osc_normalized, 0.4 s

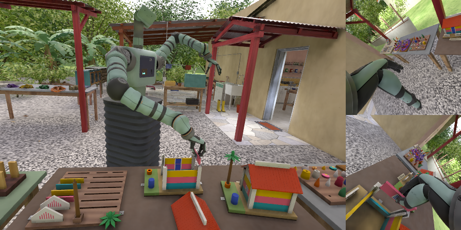R 516 -268 867, 3 4 -100, 87 48 5, 2, tips 12 30 104, 18 44 105, 3 46 105. L 435 354 1231, 0 0 -100, -100 0 0, 81, tips 13 10 103, 18 -89 104, 3 -90 105. Base. Camera 679 -1042 1280, -35 90 -27, 92 38 6

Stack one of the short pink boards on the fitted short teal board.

[-0.002, -0.003, -0.077, 0.013, -0.014, 0.000, 1.00, 0.000, 0.000, 0.000, 0.000, 0.000, 0.000, 0.000, 0.000, 0.000, 0.000, 0.000, 0.000, 0.000, 0.000, 0.000, -1.00, 0.000, 0.000, 0.000, 0.000, 0.000, 0.000, 0.000, 0.000, 0.000, 0.000, 0.000, 0.000]
